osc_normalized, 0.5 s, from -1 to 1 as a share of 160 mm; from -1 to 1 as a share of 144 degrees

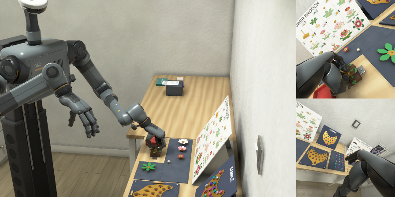R 540 -239 356, 0 0 -100, 100 0 0, 96, tips 17 -13 122, 29 106 123, 6 107 125, -18 107 121. L 551 253 25, -1 1 -100, -91 -42 1, 0, tips 17 -33 108, 25 -55 109, 6 -44 72, -13 -41 64. Base. Camera 1413 -1120 967, -51 77 -38, 84 55 -2

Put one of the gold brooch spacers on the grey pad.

[0.000, 0.000, 0.000, 0.000, 0.000, 0.000, -1.00, 0.000, 0.000, 0.000, 0.000, 0.000, 0.000, 0.000, 0.000, 0.000, 0.000, 0.000, 0.000, 0.000, -0.001, 0.044, 0.000, 0.000, 0.000, 0.99, 0.000, 0.000, 0.000, 0.000, 0.006, 0.000, 0.000, 0.000, -0.007, 0.000, 0.000, 0.000, 0.000, 0.000, 0.000]
